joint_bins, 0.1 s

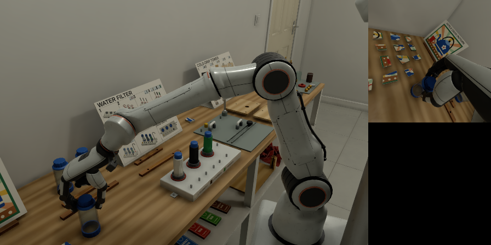R joints -20 17 100 -3 30 -15, 670 249 893, 0 0 -100, 92 39 0, 48, tips 21 32 176, 34 102 177, 9 101 177, -14 57 85, -30 58 76. Torso joints 386. Base. Camera 121 780 1517, 35 -83 -44, -92 -39 0

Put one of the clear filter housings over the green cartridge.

128 127 126 127 131 128 62 128 128 128 128 128 128 128 128 128 127 129 126 128 129 126 128 128 128 128
